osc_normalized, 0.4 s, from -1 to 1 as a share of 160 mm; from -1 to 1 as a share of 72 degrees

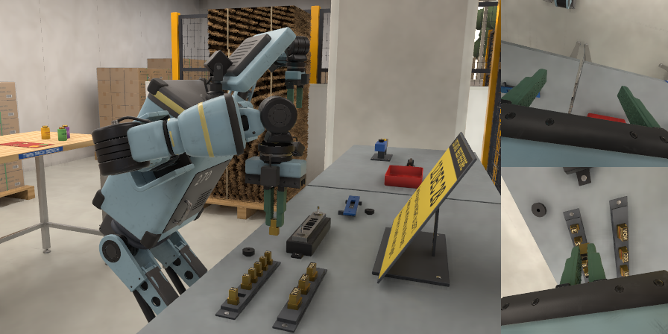R 473 -463 113, 0 -1 -100, 100 -1 0, 11. L 303 308 289, 0 0 -100, 0 100 0, 110. Base. Camera 728 -1296 393, -34 92 -20, 94 35 1

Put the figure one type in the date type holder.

[0.082, 0.603, 0.003, 0.000, 0.000, 0.000, 0.87, 0.000, 0.000, 0.000, 0.000, 0.000, 0.000, -1.00, 0.000, 0.000, 0.000]
